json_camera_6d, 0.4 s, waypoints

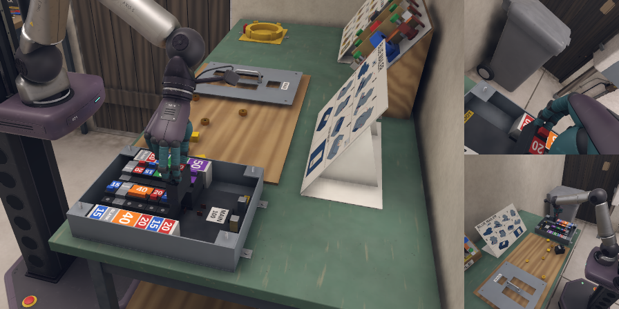R -107 27 860, -1 83 56, -26 54 -80, 36, tips 15 21 124, 24 72 126, 6 72 125, -10 43 56, -22 41 51. Base. Camera 672, 1 -83 -56
{"arm": {"position": [-0.107, 0.027, 0.860], "rotation": [0.964, 0.152, -0.216, -0.265, 0.539, -0.800], "gripper": 0.036, "thumb": [0.015, 0.021, 0.124], "index": [0.024, 0.072, 0.126], "middle": [0.006, 0.072, 0.125], "ring": [-0.010, 0.043, 0.056], "little": [-0.022, 0.041, 0.051]}, "base": [0.000, 0.000, 0.000]}

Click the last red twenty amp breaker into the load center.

{"arm": {"position": [-0.108, 0.047, 0.873], "rotation": [0.966, 0.152, -0.210, -0.260, 0.539, -0.801], "gripper": 0.021, "thumb": [0.018, 0.049, 0.116], "index": [0.022, 0.056, 0.121], "middle": [0.005, 0.058, 0.121], "ring": [-0.010, 0.044, 0.056], "little": [-0.021, 0.041, 0.051]}, "base": [0.000, 0.001, 0.000]}
